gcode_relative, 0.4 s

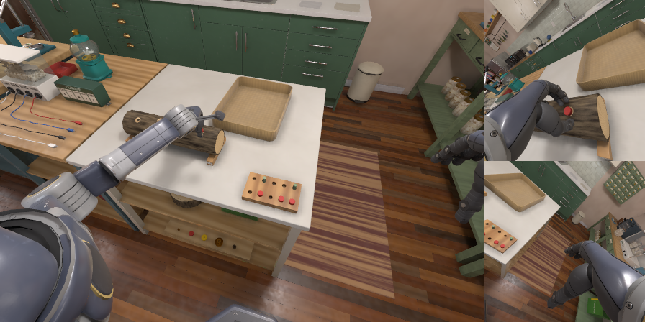R 402 -258 364, 0 0 -100, 100 0 0, 96, tips 15 -12 123, 21 106 124, 4 106 125, -13 107 122, -28 104 102. L 651 334 130, 26 2 -96, -87 -42 -25, 35, tips 14 -22 124, 24 -72 125, 6 -72 125, -10 -40 62, -21 -39 58. Camera 108 21 669, 62 18 -77, 27 -96 0

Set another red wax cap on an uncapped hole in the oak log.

T2 G91 G1 X-10.4 Y-11.3 Z16.2 A0.1 B0.6 C-2.2 S35.3
T2 M100 (ring) 0.0 0.0 2.5
